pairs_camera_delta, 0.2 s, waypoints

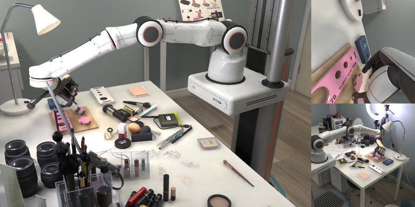R -344 15 1443, 54 57 62, -49 -38 78, 43, tips 22 22 177, 22 112 178, 9 62 106, -14 57 94, -30 55 85. Base. Camera 1423, 0 -90 -44

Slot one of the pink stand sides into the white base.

position x=+0 y=+8 z=+4 rotation rx=+0.0 ry=+0.0 rz=+0.1 grip=-1 thumb thumb_x=+0 thumb_y=+0 thumb_z=+0 index index_x=+0 index_y=+0 index_z=+0 middle middle_x=+0 middle_y=+0 middle_z=+0 little little_x=+0 little_y=+0 little_z=+0 | base forward=+0 left=+0 turn_left=+0.0
